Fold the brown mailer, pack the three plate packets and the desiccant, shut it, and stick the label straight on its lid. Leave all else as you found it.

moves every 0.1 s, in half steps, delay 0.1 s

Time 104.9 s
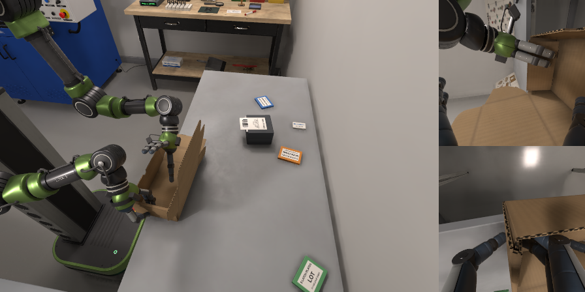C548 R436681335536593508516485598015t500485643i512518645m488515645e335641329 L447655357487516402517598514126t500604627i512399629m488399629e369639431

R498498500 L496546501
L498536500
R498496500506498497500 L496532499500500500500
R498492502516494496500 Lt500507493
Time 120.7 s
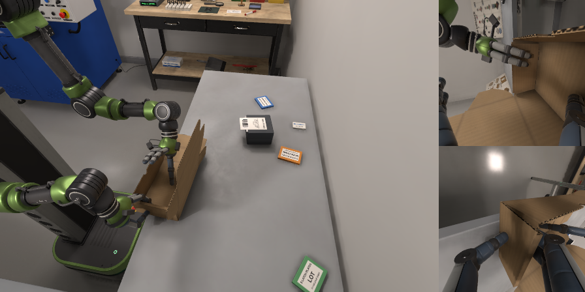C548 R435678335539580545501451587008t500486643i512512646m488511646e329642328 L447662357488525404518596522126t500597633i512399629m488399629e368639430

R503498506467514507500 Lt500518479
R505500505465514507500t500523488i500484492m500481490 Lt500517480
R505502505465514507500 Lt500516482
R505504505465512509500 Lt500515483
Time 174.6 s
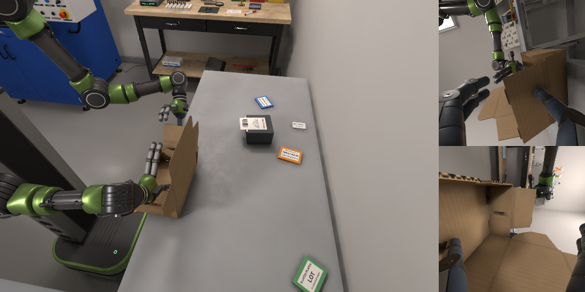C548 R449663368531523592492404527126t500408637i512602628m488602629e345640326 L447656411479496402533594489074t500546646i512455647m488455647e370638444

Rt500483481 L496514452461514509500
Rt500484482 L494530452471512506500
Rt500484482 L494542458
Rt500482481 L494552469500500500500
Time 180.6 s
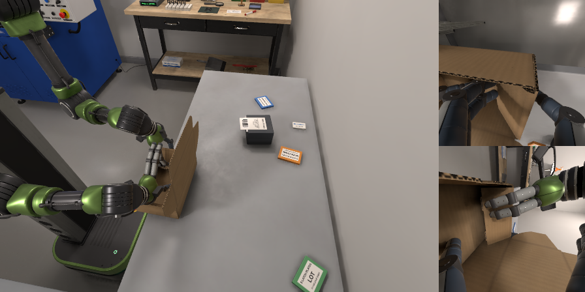C548 R449663367531523592491404527126t500409636i512602628m488602629e345640326 L446677388530593476526516595049t500535645i512468646m488470646e355641431

Rt500481482 L505508505t500492499i500506499m500505499
Rt500480482 Lt500491499i500507499m500505499
Rt500479479 L503506506t500491499i500508499m500505499
Rt500481480 L503506504t500490498i500510498m500505499
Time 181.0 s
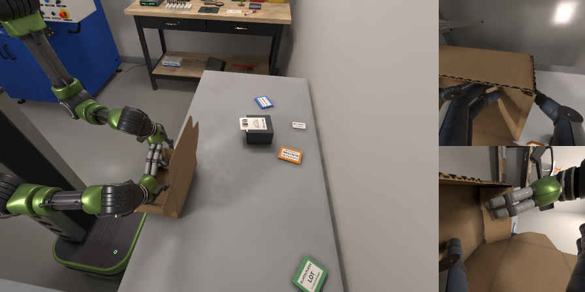C548 R449663367531523592491404527126t500409637i512602628m488602629e345640326 L447678389530593478525515596042t500532645i512470646m488475646e355641430

Rt500483481 L503506506t500490498i500510498m500505499
Rt500484482 L503506504500500500500t500489498i500510498m500505499
Rt500483481 L503506504t500489498m500505499
Rt500482483 L503506504t500488498i500509499m500506499
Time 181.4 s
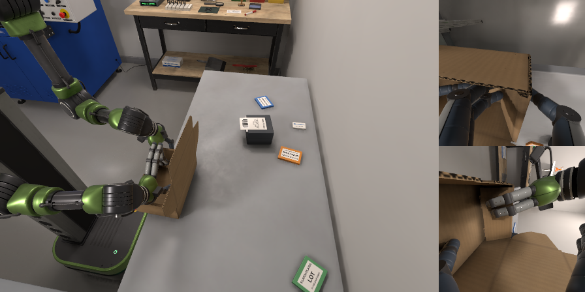C548 R449664368531523592491404527126t500410634i512602628m488602629e345640326 L447679390530593478525515596033t500528644i512475646m488479645e355641431

Rt500479482 L503506504t500488498i500509499m500506499
Rt500477478 Lt500487497i500509498m500506499
Rt500477476 L502506502t500487497i500509498m500507499
Rt500480479 L502506502t500486496i500509497m500507498
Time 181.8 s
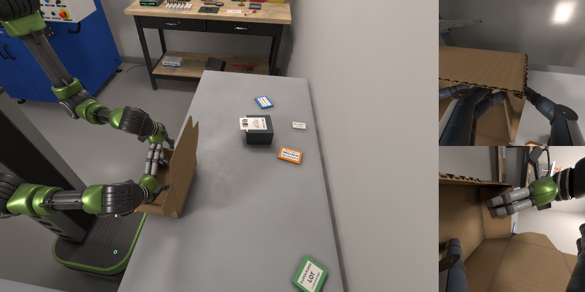C548 R449663368531523592491404527126t500408636i512602628m488602629e345640326 L447679391530593478525514596024t500523643i512481645m488484644e355641431

Rt500482480 L502506502t500485496i500509498m500508498
Rt500483481 L502506502t500485496m500508498
Rt500484482 L500506502i500509497m500509497
Rt500484482 L502506502t500485495i500511496m500510496
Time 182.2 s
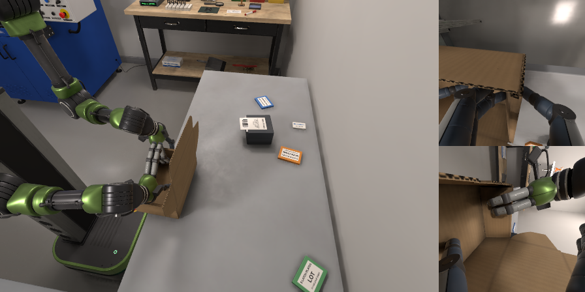C548 R449663368531523592491404527126t500408637i512602628m488602629e345640326 L447679391530593478525514596020t500521643i512482645m488485645e355641431

Rt500483481 L503508504t500484495m500511496
Rt500482483 Li500512496
Rt500480482 Lt500483494i500513495m500512495
Rt500480479
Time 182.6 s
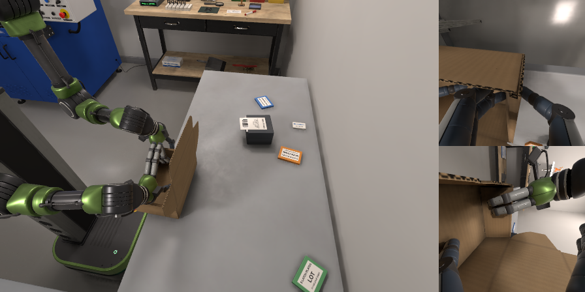C548 R449663368531522592491404526126t500408636i512602628m488602629e345640326 L447680391530593478525515596018t500520643i512483645m488485645e354641431

Rt500480479 L502506502t500483494i500514495m500514495
Rt500483481 L501504504492502503500t500482493i500514495m500514495
Rt500484482 L501500508482506504500
Rt500483481 L501498510474508505500t500481492i500516494m500515493
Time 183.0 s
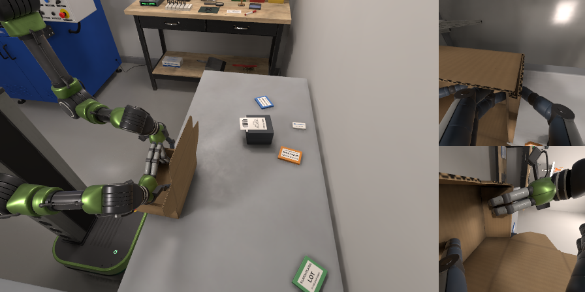C548 R449663368531522592491404526126t500408636i512602628m488602629e345640326 L448680392530592476526516595018t500519643i512483645m488486645e354641431

Rt500483482 L502496512471510506500t500479491i500518493m500518492
Rt500481481 L501492510471510506500
Rt500481480 L501490510471510506500t500481493i500519493m500519492
Rt500481480 L501488508471510506500
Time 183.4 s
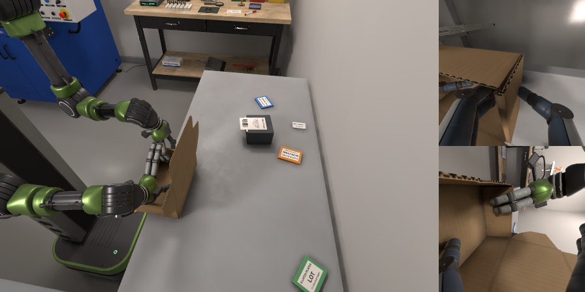C548 R449663367531523592492404526126t500409637i512602628m488602629e345640326 L448679393525589461530531590014t500516642i512485645m488486645e352641433

Rt500482481 L499484508468510504500t500481493i500517493m500518492
Rt500483482 L499482506468512504500
Rt500481480 L501482506470510504500t500480492i500510496m500514494
Rt500481482 L503482506478508503500t500480491i500511495m500515492
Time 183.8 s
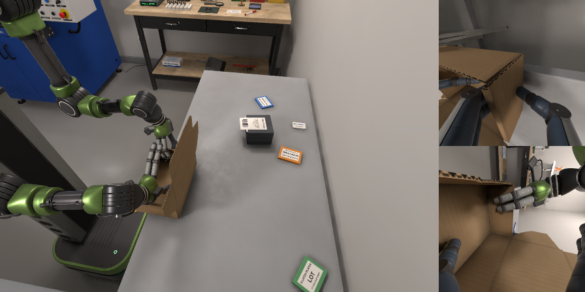C548 R449664368531523592492404527126t500410635i512602628m488602629e345640326 L447679393519582446534546582006t500515643i512491644m488492644e351642435

Rt500481483 Lt500480491i500513494m500517491
Rt500478478 Lt500479491m500518491
Rt500478477 L500486502498500498500
Rt500481480 L500488500507496495500
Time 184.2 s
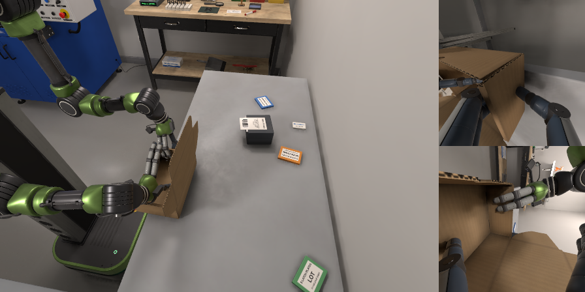C548 R449663368531523592492404527126t500409637i512602628m488602629e345640326 L447678394516579441535552578006t500514643i512491645m488491645e351642435

Rt500483482 L502490498519492493500
Rt500484482 L501492496529488492500
Rt500483481 L501492494533486492500
Rt500481482 L501494494535486491500
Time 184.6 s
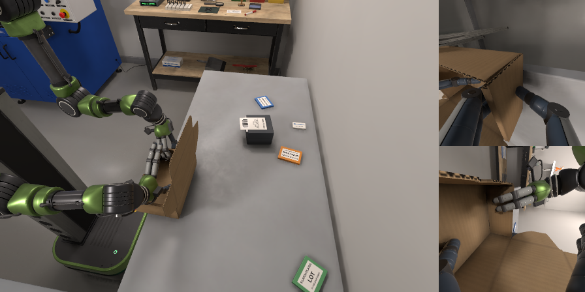C548 R449664368531523592492404527126t500410634i512602628m488602629e345640326 L447679393520584450533542584005t500514643i512491645m488492645e351642435

Rt500480482 L501498494535486491500
Rt500477478 L501500496535486491500
Rt500477476 L503502496533486492500
Rt500480479 L504502497525490493500
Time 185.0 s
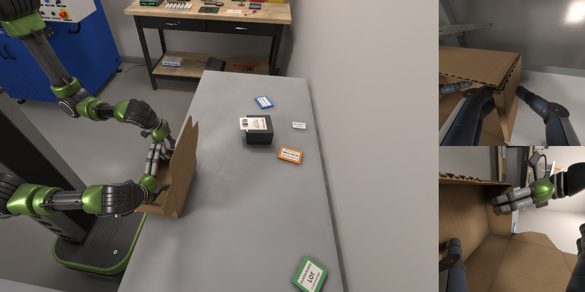C548 R449663368531523592491404526126t500408637i512602628m488602629e345640326 L447679393527591469528524593004t500514643i512492644m488493644e353641433

Rt500482480 Lt500479490i500513494m500518490
Rt500484482
Rt500484482 L504500501502498500500
Rt500482480
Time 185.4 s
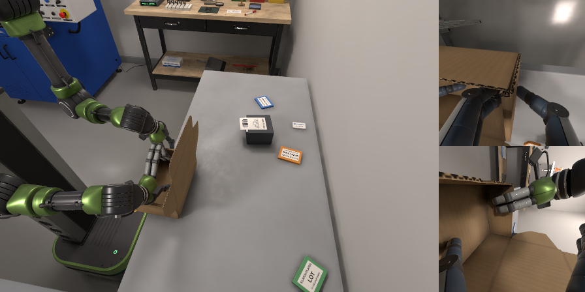C548 R449663367531523592491404526126t500409636i512602628m488602629e345640326 L448679393530593478525515596004t500514644i512493644m488493644e354641432

Rt500481482
Rt500480482
Rt500479478
Rt500480479 Li500512496
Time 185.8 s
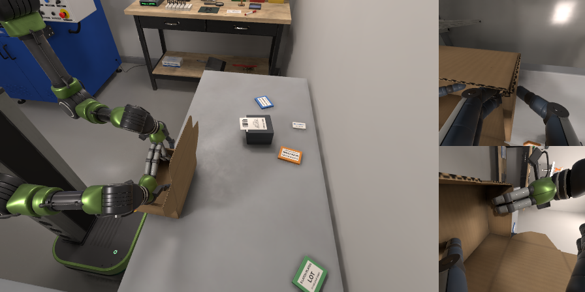C548 R449663367531522592491404526126t500409638i512602628m488602629e345640326 L448679393530593478525514596004t500514644i512493644m488493644e354641432

Rt500482481
Rt500484482
Rt500482481
Rt500481482
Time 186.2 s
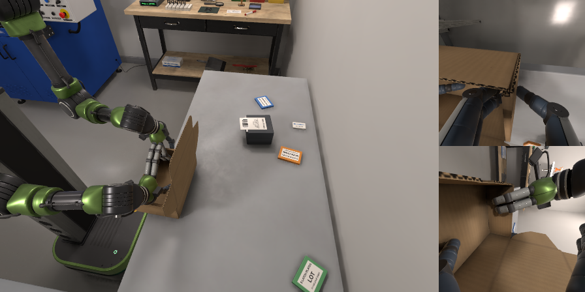C548 R449664368531522592491404526126t500409634i512602628m488602629e345640326 L448679393530593478525514596004t500514644i512493645m488493644e354641432

Rt500480481
Rt500480479
Rt500482481
Rt500484482
hold
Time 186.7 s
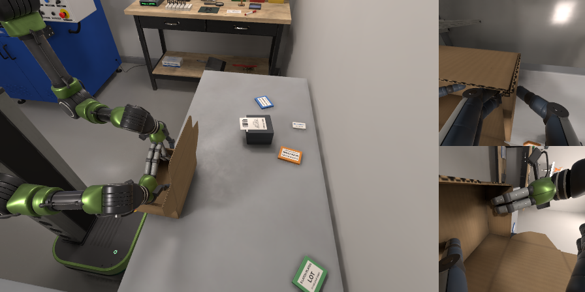C548 R449663368531522592491404526126t500408637i512602628m488602629e345640326 L448679393530593478525514596004t500514644i512493645m488493644e354641432

Rt500483481
Rt500481482
Rt500481483
Rt500478478
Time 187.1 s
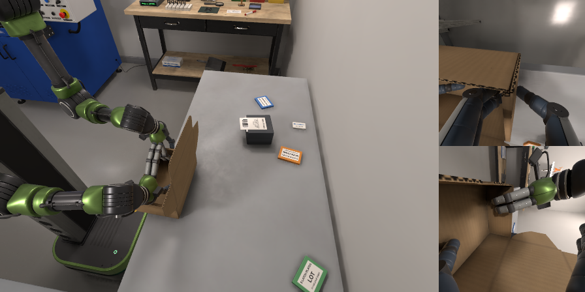C548 R449663368531522592491404526126t500409636i512602628m488602629e345640326 L448679393530593478525514596004t500514644i512493645m488493644e354641432

Rt500478477
Rt500481480
Rt500483481
Rt500484482
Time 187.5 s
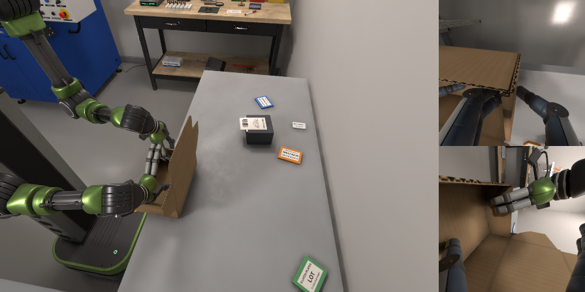C548 R449663368531522592491404526126t500408637i512602628m488602629e345640326 L448679393530593478525514596004t500514644i512493645m488493644e354641432

Rt500484482
Rt500482481
Rt500481482
Rt500481483
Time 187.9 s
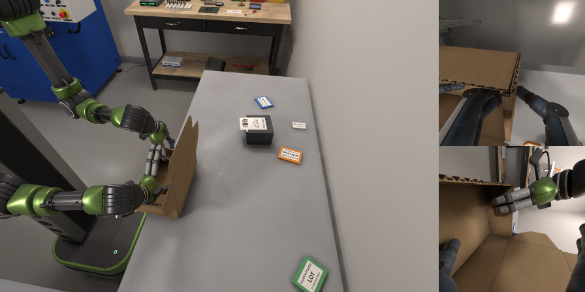C548 R449664368531522593491404526126t500409634i512602628m488602629e345640326 L448679393530593478525514596004t500514644i512493645m488493644e354641432

Rt500479478
Rt500479478 Lt500481491i500510496m500516492
R496508503504498501500t500482481 Lt500486495i500506498m500512495
R496494503504496501500t500483482 Lt500491497i500502499m500509496
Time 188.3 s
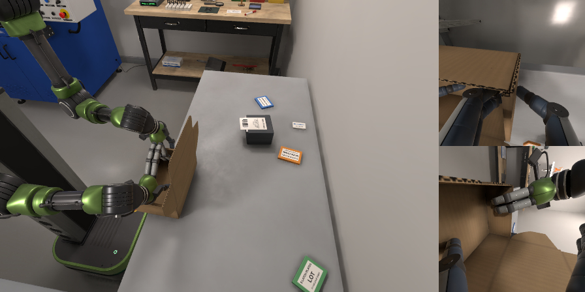C548 R449663368531522592491404526126t500408637i512602628m488602629e345640326 L448679393530593478525514596004t500514644i512493645m488493644e354641432

R498472500506494501500t500484482 Lt500494498i500500501m500507497
R500446500510494503500 L502502500t500496499i500499501m500506498
R506416497518496500500t500489489 Lt500497499m500505498
R510396501528498496500t500489492 Lt500498500i500499500m500504499
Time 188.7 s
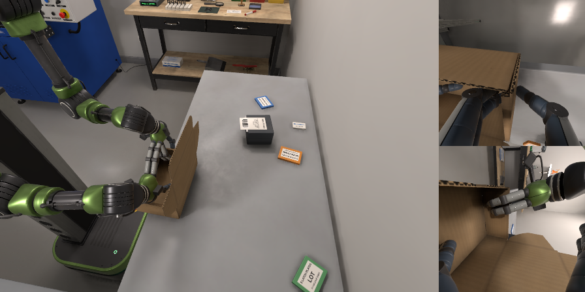C548 R449660368529520594491403524126t500406633i512602628m488602629e346640326 L449679393530593478525514596006t500514644i512491646m488492644e354641432

R516396512531498494500t500490493 Lt500498500m500503499
R524406527531500494500t500493495 Lt500499500i500502499
R531430552526500497500 Lt500497499i500503499
R537452578520500497500 Lm500503499
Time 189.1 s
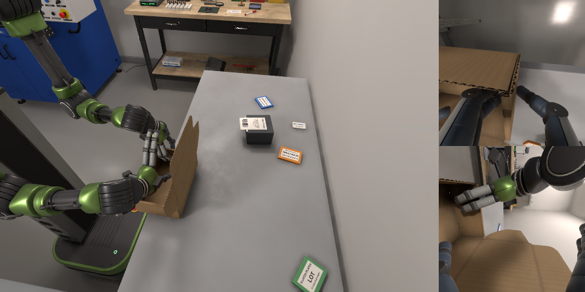C548 R452644369528505596489401509126t500399628i512602628m488602629e349639325 L448679393531593478525514596007t500515645i512490646m488491645e354641432

R539472592514500498500t500499499
R535488596 Li500501500
R526502585 Lt500498500
R518516570502502500500
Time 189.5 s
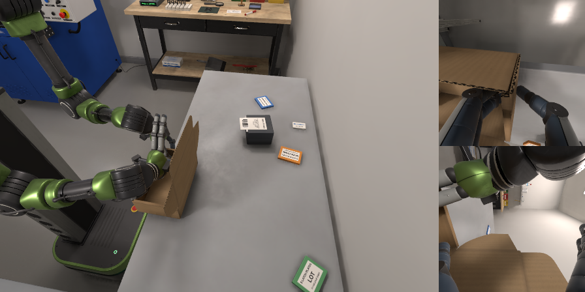C548 R458638382528496596487401500126t500398627i512602628m488602629e355638328 L448679393531593478525514596006t500515645i512491646m488491645e354641432

R508524547
R503528524 Lt500498499
R499528508
R498526498 L498504500
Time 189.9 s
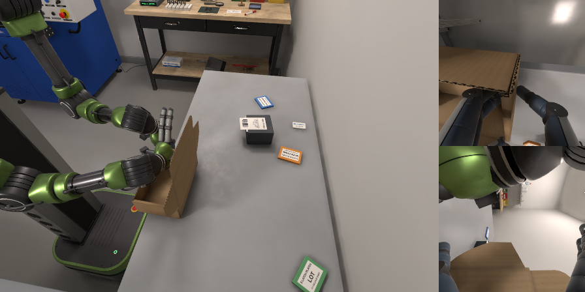C548 R460641391529495596487401499126t500398628i512602628m488602629e357637330 L448679393531593478525514596007t500515645i512491646m488491645e354641432

R497528494 L498506500
R497530494t500495496 L498508500m500501500
R497534494t500491493 L498508500t500497499
R497534494t500488490 L500508500
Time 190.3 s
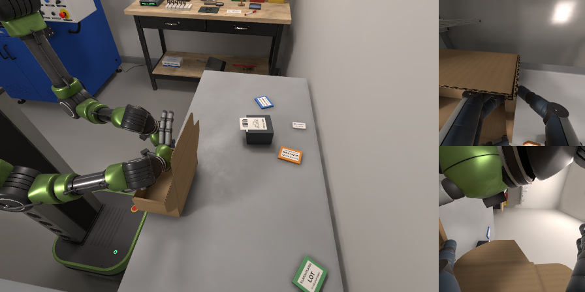C548 R460643391529495596487401499126t500406634i512602628m488602629e356637330 L448680393531593478525514596007t500516645i512491646m488492645e354641432

R497534494t500484486 L500508498
R497532496t500480482 L500508498
Rt500475478 L500508498
Rt500472475
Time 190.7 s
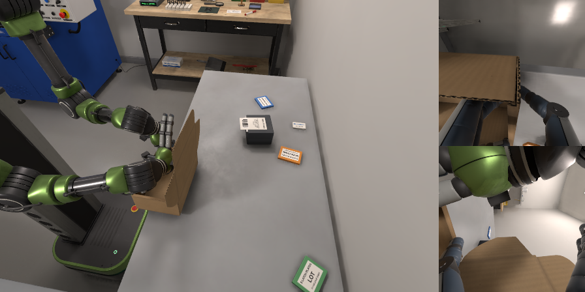C548 R460646390529494596487401498126t500413639i512602628m488602629e356637330 L448681393531593478525514596007t500516645i512491646m488492645e354641432

R498524498t500469471
Rt500467467
Rt500466464
Rt500466464
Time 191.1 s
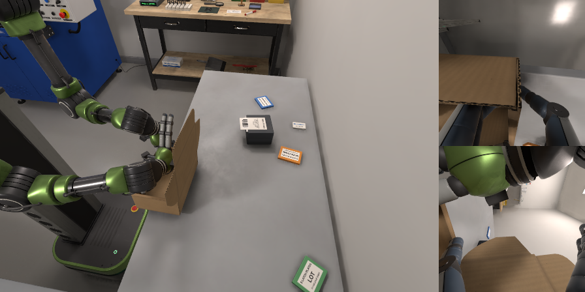C548 R460645390529494596486401498126t500412639i512602628m488602629e356637330 L448681393531593478525514596007t500516645i512491646m488492645e354641432

Rt500467464
Rt500467464
hold
Rt500468464
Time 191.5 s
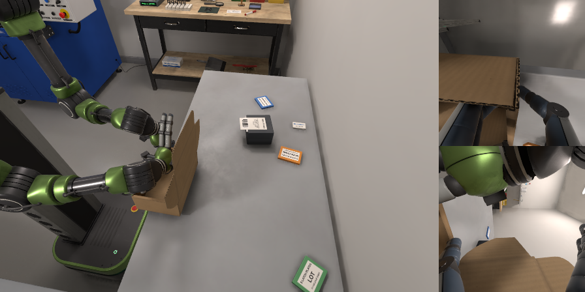C548 R460645390529493596486401497126t500410637i512602628m488602629e356637330 L448681393531593478525514596007t500516645i512491646m488492645e354641432

L504500499t500490496i500506497m500505498
Rt500467463 L504496499t500481491i500513494m500512495
L504494499t500475487i500517491m500517492
hold
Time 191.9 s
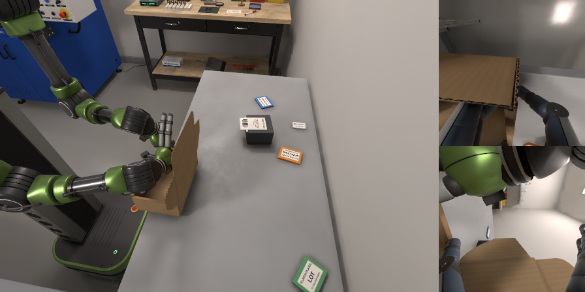C548 R460644390529494596486401497126t500409637i512602628m488602629e357637330 L448681393531593478525514596005t500514644i512492645m488493645e354641432

hold
Rt500467463 L502494498
Rt500467462
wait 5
R498534498498500500500
R498532498500500500500
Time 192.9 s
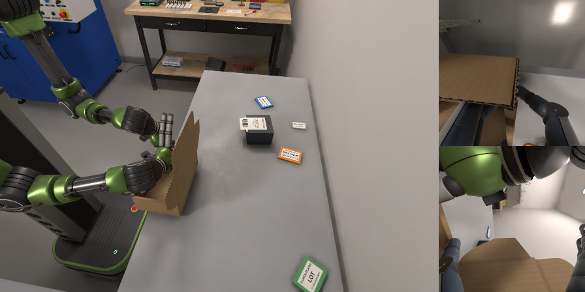C548 R460644390529494596487401498126t500409636i512602628m488602629e357637330 L448681393530593478525514596003t500514644i512493645m488494645e354641432

R497528496504500499500
R497524494508500501500
R495522493512500500500
R495520493514500500500
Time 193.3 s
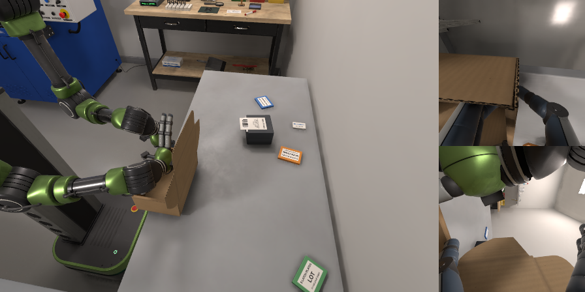C548 R460644390529490595486401494126t500407635i512602628m488602629e356637330 L448681393530593478525514596003t500514644i512493645m488494645e354641432

R493518493514500498500
R493516493516502498500
R491514495516502498500
R493514495516502500500
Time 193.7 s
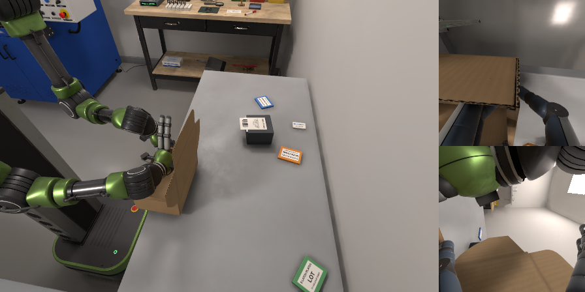C548 R460642389529480594484403485126t500401630i512602628m488602629e355637329 L448681393530593478525514596003t500514644i512493645m488494645e354641432

R493514495514500500500t500477470
R491514495514500500500
R491514495512500500500t500480474
Rt500482476
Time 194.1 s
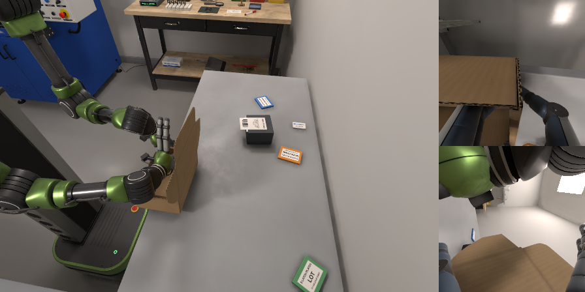C548 R459641388529471591482405476126t500395625i512602628m488602629e354638329 L448681393530593478525514596003t500514644i512493645m488494645e354641432

Rt500484478
Rt500485480
Rt500486481
Rt500487482
Rt500487483
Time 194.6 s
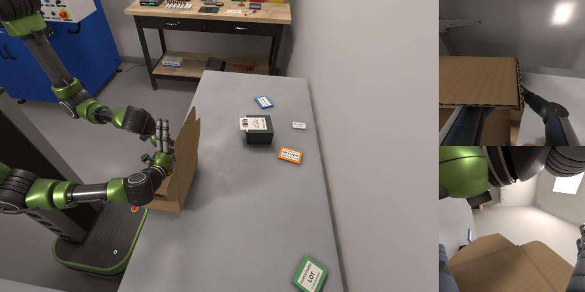C548 R459641388529468590481406473126t500394624i512602628m488602629e354638329 L448681393530593478524514596003t500514644i512493645m488494644e354641432

Rt500488484
Rt500489485
Rt500490486
R494512501t500490487 Lt500480490i500514493m500514493
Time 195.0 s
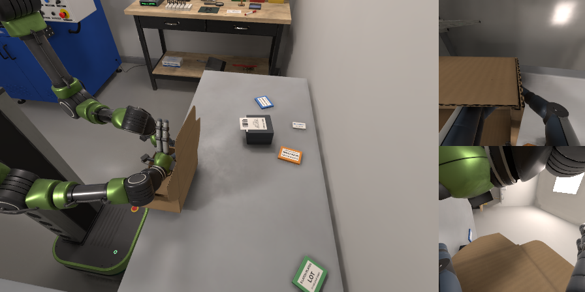C548 R459641388529468590481406473126t500395626i512602628m488602629e354638329 L448681393530593478524515596003t500514644i512493645m488494644e354641432

R494502501t500491487 Lt500485494i500510496m500509496
R495492505495498505500t500491488 Lt500489496i500507497m500507497
R497484510485498506500t500493489 L502494498t500491497i500505498m500504498
R500482518475496507500t500495491 Lt500493498i500503499m500503499
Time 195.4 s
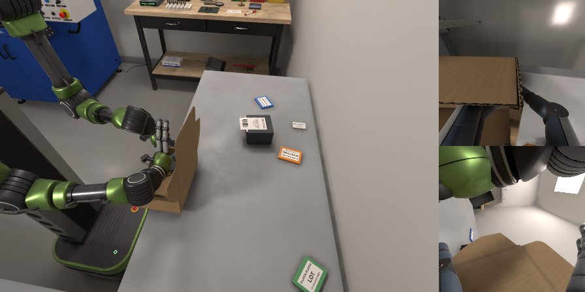C548 R459641388529470591481405475126t500396626i512602628m488602629e353638329 L448681393530593478525515596004t500515645i512492645m488494645e354641432

R505482522465498509500t500495492 Lt500494499i500503499m500502499
R507488523463498507500t500495492 Lt500496499
R506502517471498506500t500496495 Lt500497499
R504512512480498503500t500497496 L498500500t500498499i500504498
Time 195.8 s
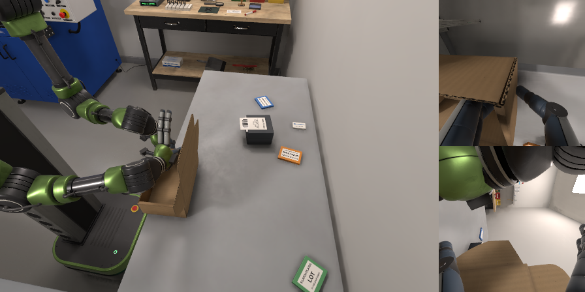C548 R460640391529488595486401492126t500399629i512602628m488602629e355637330 L448681393530593478525514596006t500514645i512490646m488492646e354641432

R501520504t500500499 L498502500
R498524498494500501500t500501501 L498504500i500503499m500503499
R497524496 L498504500i500502499
R497528494 L498504500
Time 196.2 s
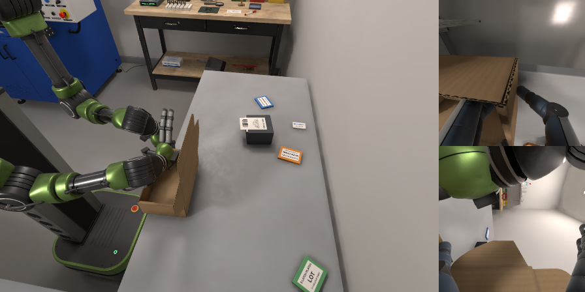C548 R461642392528495596487401499126t500400630i512602628m488602629e357637330 L448681393530593478525514596006t500515645i512491646m488492645e354641432

R497530494t500494495 L498506500m500502499
R497534494t500491492 L500508500
R497536496t500488489 L500508500
R497538496t500484486 L500510500
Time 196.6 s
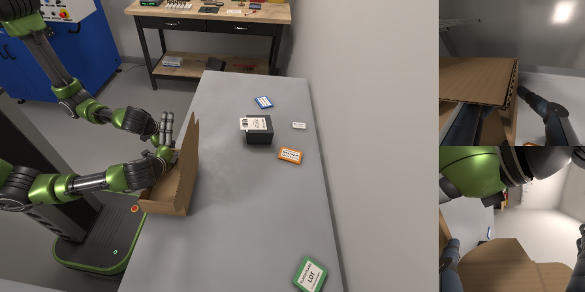C548 R460645391528495596487401499126t500409636i512602628m488602629e357637330 L448681393531593478525514596006t500515645i512491646m488493645e354641432

R498536498t500479482 Li500501500
R498534498t500474478
R498532498t500470473 L500508498
Rt500467468 L500506498
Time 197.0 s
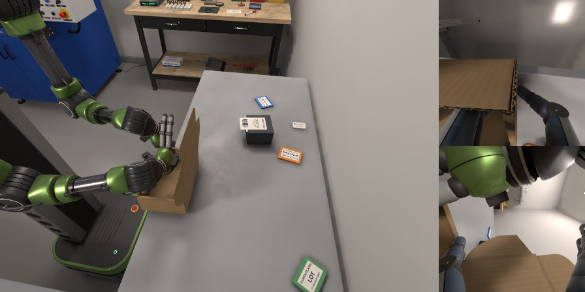C548 R460646390528494596486401498126t500416641i512602628m488602629e357637330 L448682393531593478525514596006t500516645i512491646m488493645e354641432

Rt500464464
Rt500463461
hold
Rt500464462
